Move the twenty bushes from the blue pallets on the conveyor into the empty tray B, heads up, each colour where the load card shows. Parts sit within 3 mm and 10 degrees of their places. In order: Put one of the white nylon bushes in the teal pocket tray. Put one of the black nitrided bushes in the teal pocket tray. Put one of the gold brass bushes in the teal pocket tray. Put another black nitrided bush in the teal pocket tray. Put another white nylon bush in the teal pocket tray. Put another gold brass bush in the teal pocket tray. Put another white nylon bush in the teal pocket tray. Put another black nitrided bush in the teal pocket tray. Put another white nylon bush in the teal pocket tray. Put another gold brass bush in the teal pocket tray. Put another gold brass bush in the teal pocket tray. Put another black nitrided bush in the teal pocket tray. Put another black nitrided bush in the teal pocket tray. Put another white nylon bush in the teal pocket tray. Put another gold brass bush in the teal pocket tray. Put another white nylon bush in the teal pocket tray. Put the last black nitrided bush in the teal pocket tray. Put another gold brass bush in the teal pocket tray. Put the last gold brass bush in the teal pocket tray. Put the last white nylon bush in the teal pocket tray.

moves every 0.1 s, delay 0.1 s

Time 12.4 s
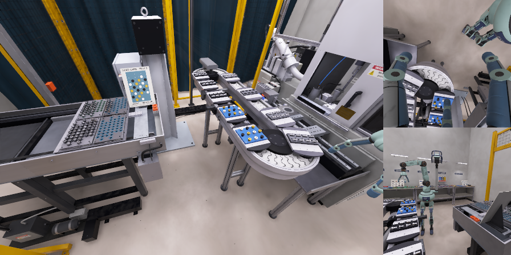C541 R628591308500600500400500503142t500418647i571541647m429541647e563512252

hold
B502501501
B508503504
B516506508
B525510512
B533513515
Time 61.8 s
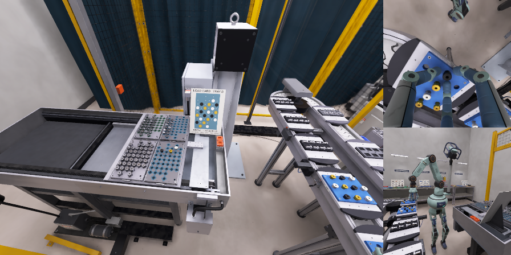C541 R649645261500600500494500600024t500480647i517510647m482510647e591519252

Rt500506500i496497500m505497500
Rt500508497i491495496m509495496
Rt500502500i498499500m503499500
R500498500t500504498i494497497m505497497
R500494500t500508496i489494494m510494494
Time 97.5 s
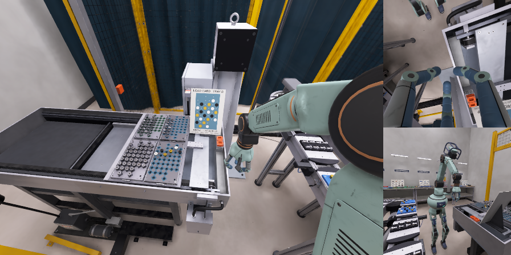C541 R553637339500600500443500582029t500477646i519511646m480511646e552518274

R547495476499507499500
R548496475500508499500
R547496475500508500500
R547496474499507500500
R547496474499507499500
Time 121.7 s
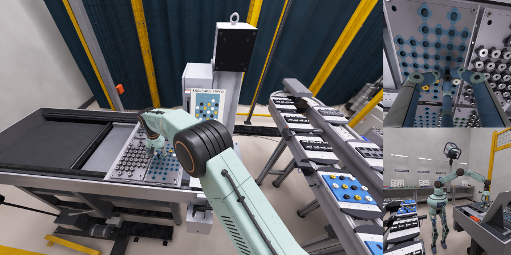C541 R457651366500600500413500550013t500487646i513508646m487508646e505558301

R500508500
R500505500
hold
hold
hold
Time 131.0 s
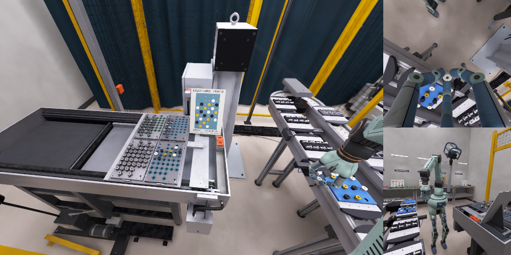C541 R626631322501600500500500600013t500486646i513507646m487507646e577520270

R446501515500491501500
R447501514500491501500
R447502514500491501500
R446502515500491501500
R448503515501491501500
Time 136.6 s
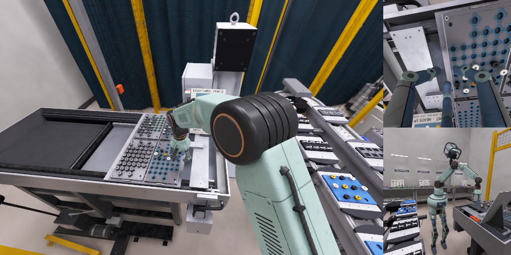C542 R491644359500600501429499571029t500477646i520511646m480511646e525536293

R551493483499506499500
R552494482500506499500m500500501
R551494482500506499500
R552494481499506499500
R551494481499507500500
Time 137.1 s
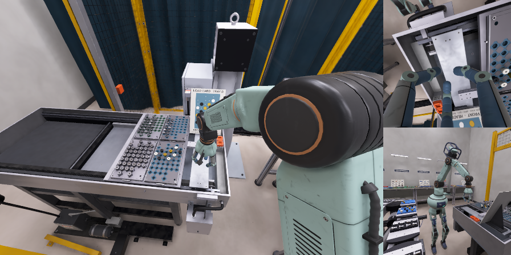C541 R519641349500600501438499578030t500477646i520511646m480511647e539525284

R550494481500507500500
R551494481500507499500
R550495480499508499500
R550495480499508499500
R550495479499508499500
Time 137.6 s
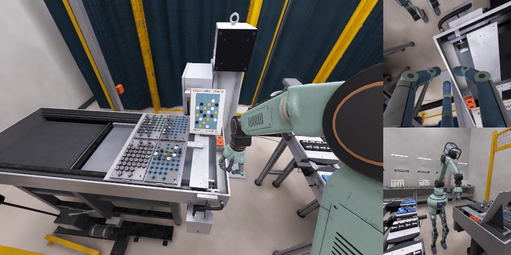C541 R546638338499600500449499586030t500477646i520511646m480511647e551518273

R550495479500508499500
R551495478500508499500
R551495478499508499500
R549495478499508499500
R549496477499508499500
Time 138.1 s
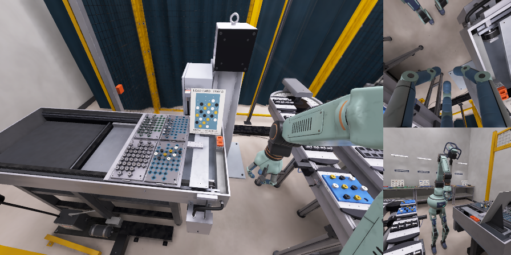C541 R576635325499600500464499593030t500477646i520511646m480511647e559514263

R550496477499509499500
R550496477499509499500
R550497476500508499500
R549497476500507499500
R550497475499508499500
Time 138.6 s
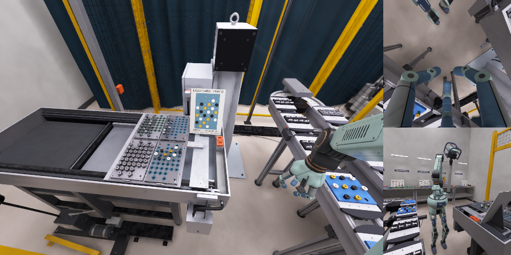C542 R600633313499600501478499598030t500477646i520511646m480511647e563513259

R549498475499508499500
R549499475499507499500
R548499475499507499500
R549499473499507499500
R549500473499507499500
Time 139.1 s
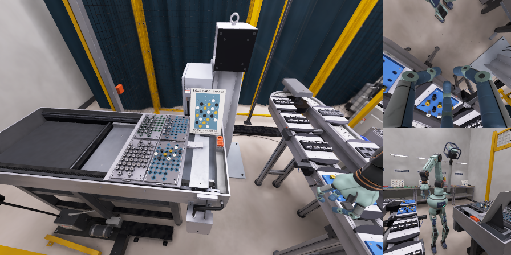C542 R627632298499600500492500600030t500477646i520511646m480511647e573515259

R549501473500506499500
R549502473500506499500
R548503472499505499500
R547504472499505499500
R543505474499505499500
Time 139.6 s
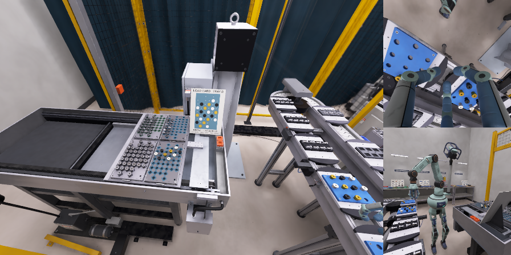C542 R655633281499600500504500600030t500477646i520511646m480511647e591520257

R540507476500504499500
R534508479500503499500
R526509484
R516510490499501499500
R508510495
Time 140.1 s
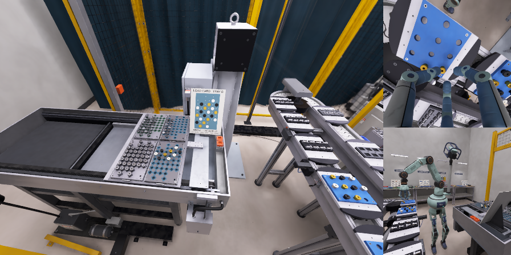C541 R673637270499600500510500600030t500477646i520511646m480511647e603527255

R503506498
hold
R500500500
hold
R500502500
R500509500
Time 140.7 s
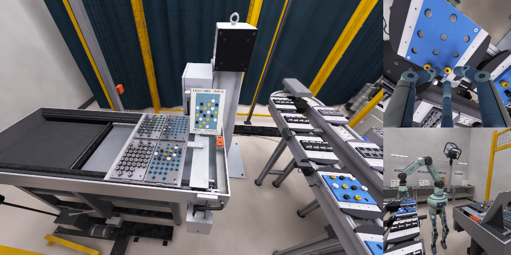C541 R674639269500600500510500599030t500477646i520511646m480511647e604527255

R500515501
R500515501
R500511500
hold
R499502500
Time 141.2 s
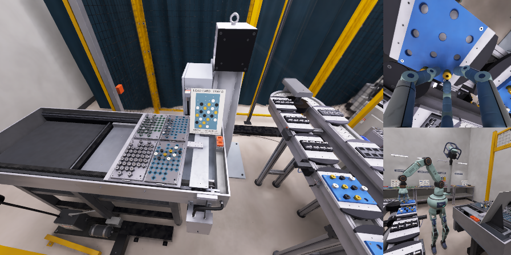C542 R674645269500600500510500599030t500477646i520511646m480511647e607530256

hold
hold
Rt500504501i497498501m505497500
hold
Rt500505500i496498500m505497500
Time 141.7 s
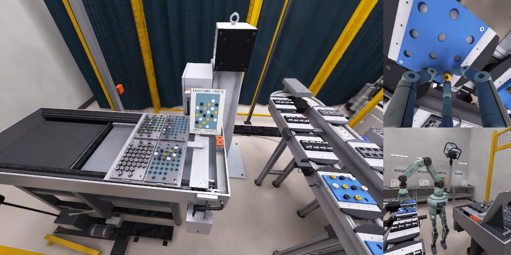C541 R674645269500600500510500599026t500479647i519511647m482510647e607530256

Rt500505500i495497500m504498500
Rt500505498i494497497m506497497
Rt500512494i485492492m515492491
R500499500t500513493i484491491m516490490
R500496500t500511495i487492493m514492492
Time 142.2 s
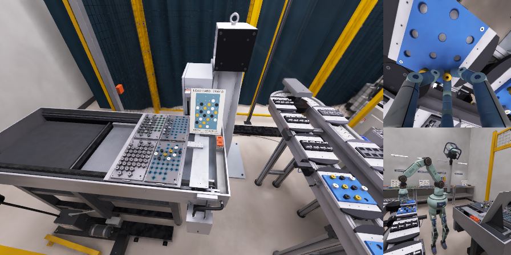C541 R674645269500600500510500599014t500485646i513508646m488507646e607530256

R500492500t500511495i486491492m515491492
R500486499
R499482501
R491480506
R480481513500499500500
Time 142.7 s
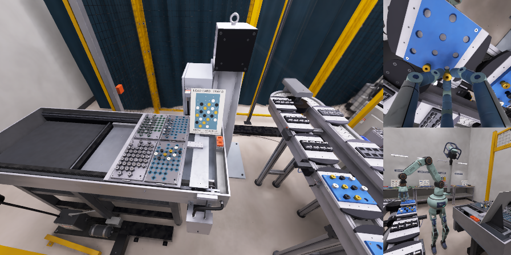C541 R674639269500600500510500599014t500485646i513508646m488507646e604528255

R469485520500497500500
R462490524500496500500
R458493526500496501500
R454495528500496501500t500514493i484490490m516491490
R453496528500495501500i483490490m517490489
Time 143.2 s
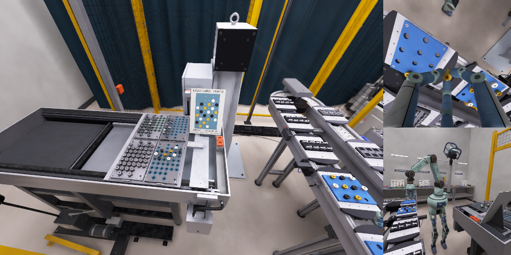C541 R655632281500600499505501600014t500485646i513508646m488507646e590520257

R453497528501494501500
R453498528501494501500
R452499527500494501500
R452500527500493500500
R452501527500493501500
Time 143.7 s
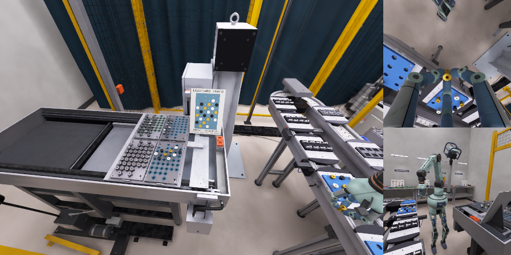C541 R629631297501600499493501600013t500485646i513508646m488507646e574515258

R452501527501493501500
R452501527501493501500
R451502526500493501500
R451503526500492501500
R452503526501492501500
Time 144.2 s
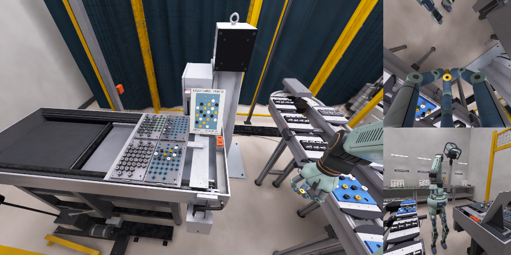C541 R602632311501600499480501598013t500485646i513508646m488507646e564513259

R450503525501492501500
R450503525500492501500
R451503525500493501500i484489490m516491490
R450504525501493502500
R450504524501492502500
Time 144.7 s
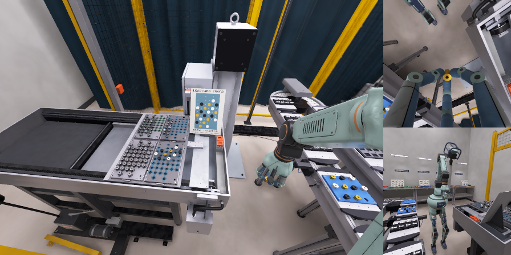C542 R573634326501600500465501594013t500485646i513507646m488507646e557514263

R450504523500492501500
R450505524500492501500
R449505524501492501500
R449505523501493501500
R450505522500493501500
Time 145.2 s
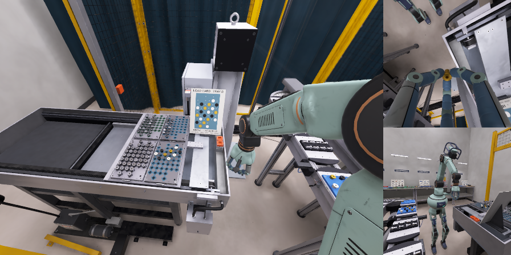C542 R548636337501600500453501588013t500485646i513507646m488507646e552517271

R450505522500493501500
R448506522500493501500
R448506522500494501500
R449506521501494501500
R449506521501494501500
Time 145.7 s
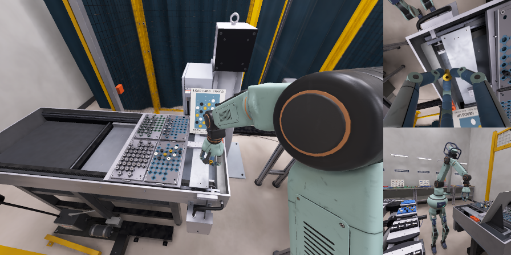C542 R521639349501600499443501582013t500485646i513507646m488507646e541523282

R449507521501495501500
R449508520500495501500
R452508518500495501500
R457508516501496501500
R464509513
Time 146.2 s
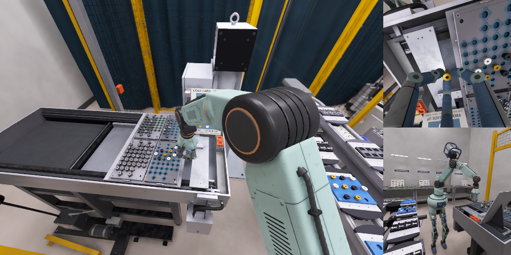C542 R494643360501600499435501576013t500485646i513507646m488507646e528534293

R473510510500499500500
R482511507500499500500
R490510504
R497506501
R499502500501499501500
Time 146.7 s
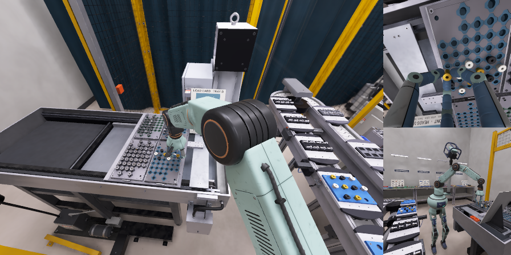C542 R483648364501600499433501575013t500485646i513507646m488507646e520543298

R500500500
hold
R500501500
R500506500
R500511500
R500512500
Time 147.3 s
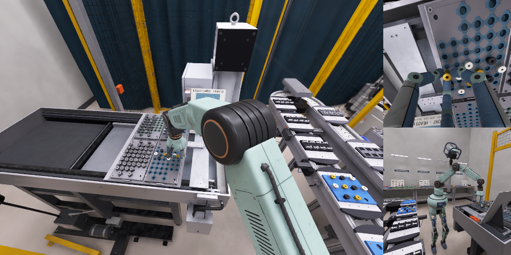C541 R483649364500600500433500574013t500485646i513507646m488507646e520543298

R500511500
R500509500
R501507500
hold
R500501500
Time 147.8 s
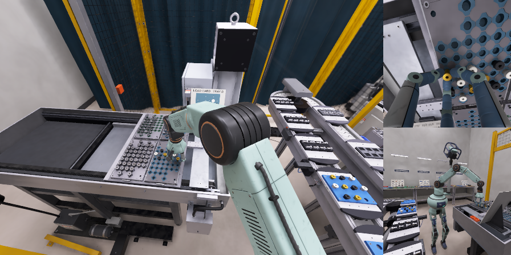C542 R483655364500600500433500574013t500485646i513507646m488507646e519546300

hold
hold
R500502500t500511494i488492493m512493493
R500504500t500504498i496497498m504498498
R500504500t500499500i501500500m499500500
R500501500t500497500i503502500m497501500
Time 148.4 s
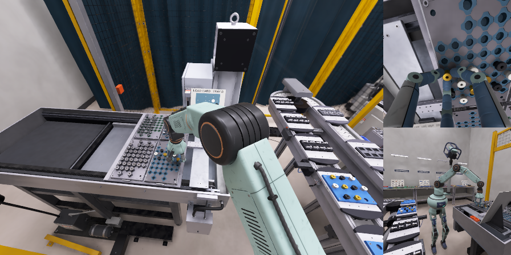C541 R483656364500600500433500574014t500485646i514508646m488507646e519546300

R500496500t500495500i504502500m496502500
R500492500t500494500i505503500m494504500
R501487500
R503483499
R513482496500501500500
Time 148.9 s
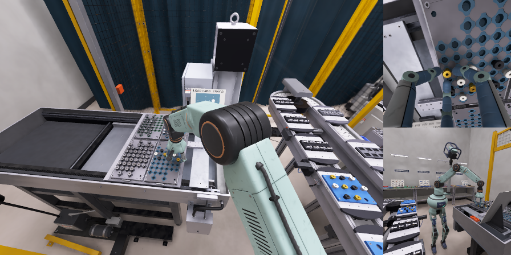C542 R483652364500600500433500574029t500477646i520511646m481511646e520544299

R525485492499502500500
R536488489499503500500
R543490486500503500500
R548491484500504500500
R549492483500505499500
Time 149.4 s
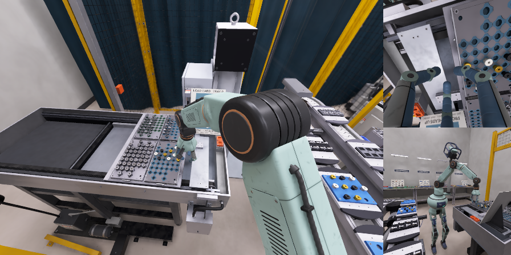C542 R498645359499600500436499576030t500477646i520511646m480511646e529535293

R550493483499505499500
R551494482499505499500
R550494481500505499500
R549494481500505500500
R549494480499506500500
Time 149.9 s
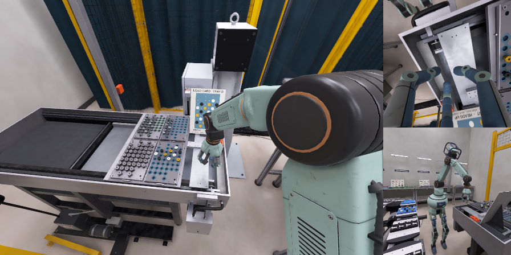C542 R525642349500600501443499582030t500477646i520511646m480511646e542524284

R549494480499506499500
R549495479499506499500
R549495478500507499500
R549494478500507499500
R549494478499507499500
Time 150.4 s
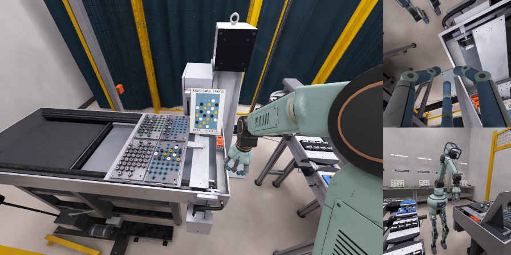C542 R552639337499600500453499588030t500477646i520511646m480511646e552518273

R549495477499507499500
R548495477499507499500
R547495476500507499500
R547496476500507499500
R548496475499508499500
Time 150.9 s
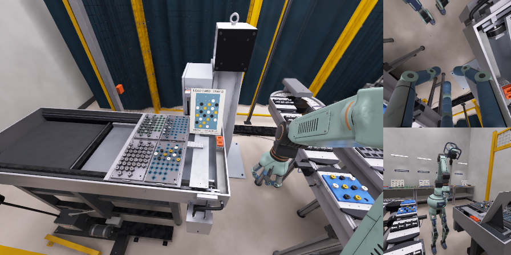C542 R578636324499600501465499594030t500477646i520511646m480511646e559514264

R547496475499508499500
R547496474499507499500
R547496474499507499500
R548496473499507499500
R547497472499507499500
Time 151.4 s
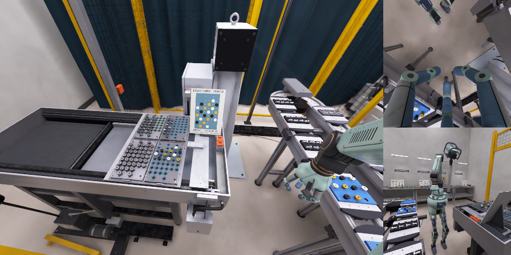C541 R604633310499600500479499598030t500477646i520511646m480511646e564513259

R546498472499507499500
R546498472500507499500
R547498471500506499500
R547498470499506499500
R546500470499506499500
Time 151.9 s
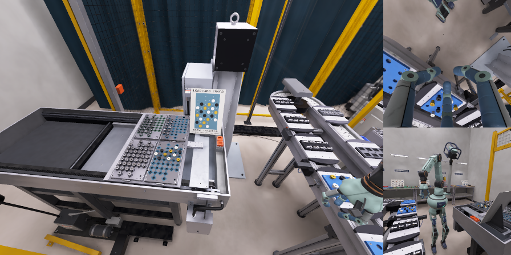C542 R629632294499600501491499600030t500477646i520511646m480511646e573514257

R545501470499506499500
R545501469499506499500
R545502468499506499500
R545503468499505499500
R543504469499504499500
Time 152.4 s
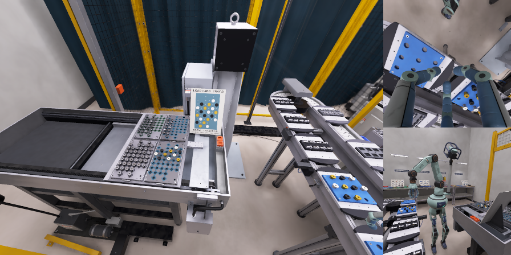C542 R653632277499600500503500600030t500477646i520511646m480511646e587518255

R540506470500504499500
R536507472500503499500
R530508476499502500500
R523509482499502500500
R515510489
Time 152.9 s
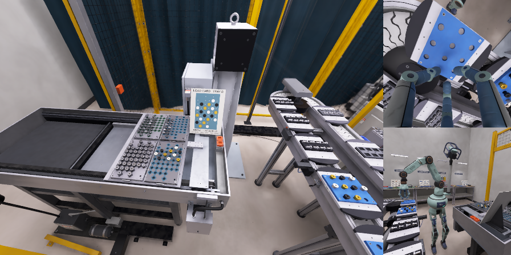C541 R673635261499600500509500600030t500477646i520511646m480511646e602525251

R507510494
R503506497
hold
hold
hold
R500508501
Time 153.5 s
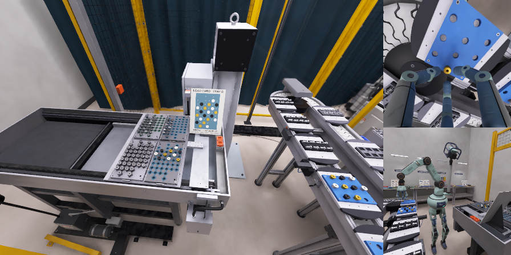C541 R677639257500600500510500599030t500477646i520511646m480511646e606528250

R501516500
R501516500
R500511500
hold
R500501500
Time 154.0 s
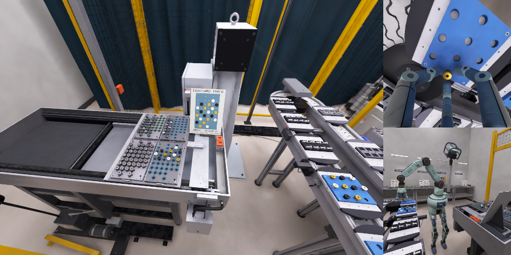C541 R678645257499600500510500599030t500477646i520511646m480511646e609530251

R500500500
hold
Rt500504500i497498500m504498500
hold
Rt500504500i497498500m504498500
Rt500504500i496498500m504498500
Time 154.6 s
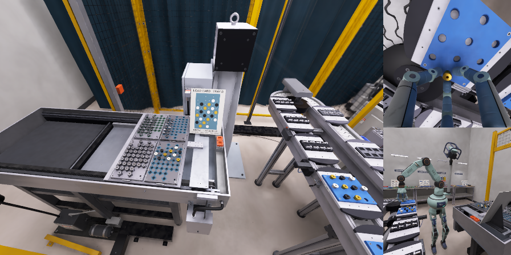C541 R678645257500600500510500599024t500480646i518510646m483510646e609530251

Rt500504500m504498500
Ri496498500m503498500
Rt500504498i494497497m506496497
Rt500512494i485492491m515491490
Rt500515492i481489488m520489487
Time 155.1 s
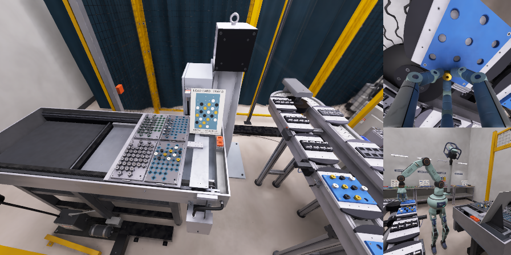C541 R678645257500600500510500599015t500485646i514508646m487508646e609530251

R500496500m519490488
R500492500t500514492m519490488
R500486500t500515492i482489488m520490487
R499482501i481489488
R491481508500499500500t500516491i480488487m522489486
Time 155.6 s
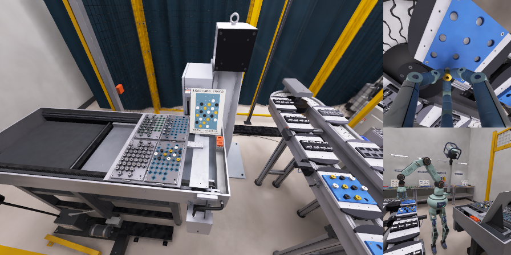C541 R678641258500600500510500599013t500486645i513507645m488507645e608529251

R482482516500498500500i479488486m522488485
R472486524500497500500t500517491i479487486
R464490530500495500500t500517490i478487485m523487484
R460493533500494500500t500519489i477486484m525487483
R458495534500493501500t500520488i475485482m526486481
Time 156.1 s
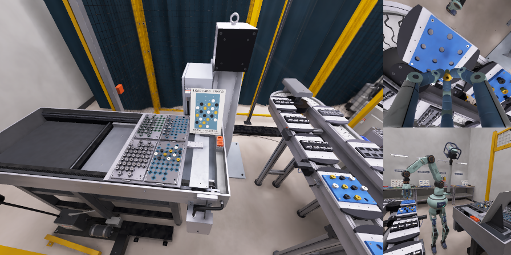C542 R664633269501600499504501600013t500486645i513507645m488507645e596522253

R456496534500492501500
R456497534501492501500
R456498533501492501500
R455499532500491501500
R455499531500491501500
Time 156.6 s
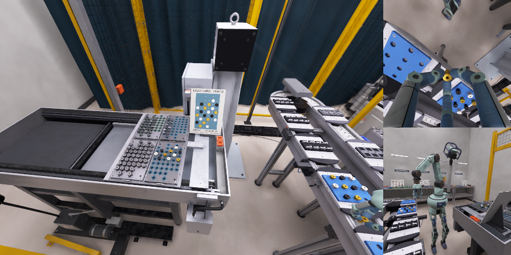C541 R640631288501600499489501599012t500486645i513507645m488507645e580516257

R454499531501490501500
R453500531501490501500
R453500530501490501500
R452501530500489501500
R452501529500488501500
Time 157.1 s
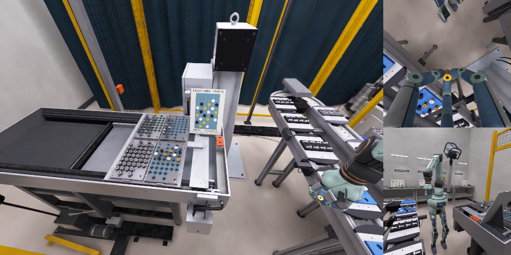C541 R614631305501600499471501596012t500486645i513507645m488507645e568513258

R451502528501488501500
R451502527501488501500
R450502526501488501500
R450502526501488501500
R449503525500488501500
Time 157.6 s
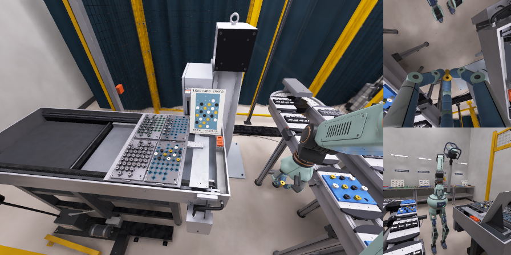C541 R588632319501600500450501587012t500486645i513507645m488507645e560513260

R450503524500488501500
R450503523500488501500
R449503523501488501500
R448503522501488501500
R447504521500488501500
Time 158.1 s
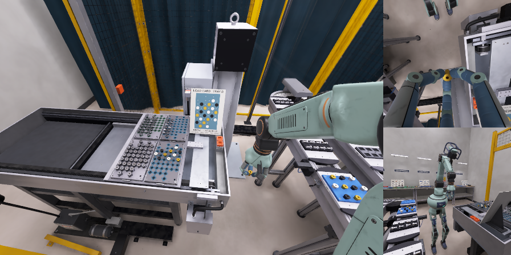C541 R560634332501600500432501573012t500486645i513507645m488507645e555515266

R447504521500488501500
R447504521500488502500t500520488i476484481m527486481
R446504519500488502500
R447504517501488501500
R447505517501489501500
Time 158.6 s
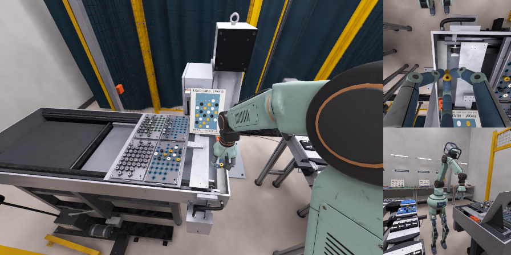C542 R528636343501600500416501554012t500486645i513507645m488507645e544520277

R446505516500489501500
R446505516500490501500
R446505515500490501500
R445505513500490501500
R446505512501491501500
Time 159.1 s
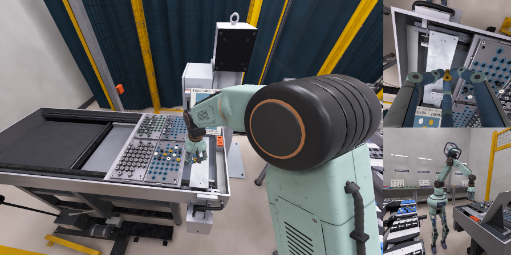C542 R502638351501600499408501539012t500486645i513507645m488507645e534527285

R445505512501491501500
R446505511500492501500
R446506510500493501500
R447507509500493500500
R450508508501493500500
